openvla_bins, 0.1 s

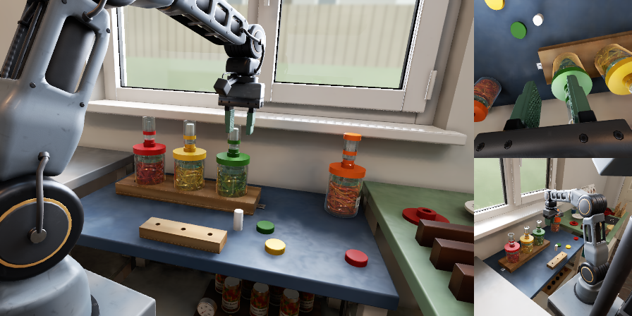R 6 -71 676, -6 96 26, -97 -12 21, 37. Base. Camera 338, 5 -96 -27

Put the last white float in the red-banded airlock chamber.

128 146 121 128 128 128 100 128 128 128
